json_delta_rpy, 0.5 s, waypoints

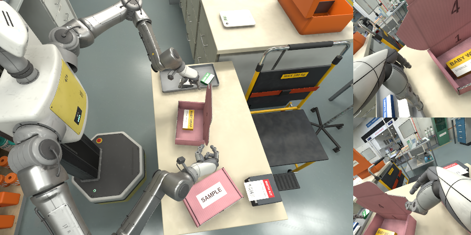R 644 -196 953, 21 86 -47, 97 -23 0, 12, tips 15 31 134, 17 70 135, 6 47 80, -11 44 72. L 633 201 855, 0 0 -100, -99 15 0, 68, tips 9 8 134, 16 -106 136, 7 -47 80, -11 -43 71. Base. Camera 482 -462 1728, 5 48 -88, 99 -11 0

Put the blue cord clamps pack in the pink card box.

{"right": {"position": {"x": -0.1, "y": 1.0, "z": 0.1}, "grip": 0.12, "thumb": {"thumb_x": -0.1, "thumb_y": 0.0, "thumb_z": -0.1}, "index": {"index_x": -0.8, "index_y": -0.1, "index_z": 0.2}, "middle": {"middle_x": -0.1, "middle_y": -0.2, "middle_z": -0.1}, "ring": {"ring_x": 0.0, "ring_y": 0.0, "ring_z": 0.1}}, "left": {"position": {"x": 26.7, "y": 174.4, "z": -8.7}, "rotation": {"roll": -0.2, "pitch": 0.3, "yaw": 2.8}, "thumb": {"thumb_x": -0.2, "thumb_y": -0.1, "thumb_z": 0.1}, "index": {"index_x": 0.0, "index_y": -3.2, "index_z": -1.0}, "middle": {"middle_x": 0.0, "middle_y": 0.0, "middle_z": 0.1}, "ring": {"ring_x": 0.0, "ring_y": 0.0, "ring_z": 0.1}}}
